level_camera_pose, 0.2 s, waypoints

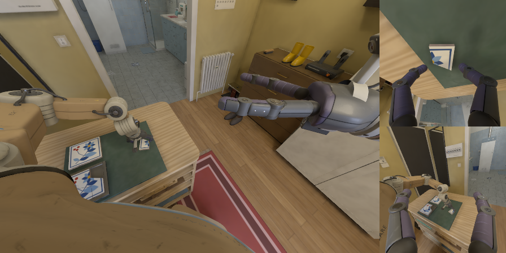R 88 115 187, -88 8 47, 48 20 85, 126, tips 0 -74 146, 0 74 147. L -249 590 401, -6 94 33, -98 0 -18, 65, tips 0 41 146, 0 -40 146. Base. Camera 649, 2 75 66, 100 -2 0
R522529297412508547548520585126t500500500i500500500 L438648350494594533402500482065t500500500i500500500 B500500500

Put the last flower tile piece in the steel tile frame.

L438651350494594533402500482065
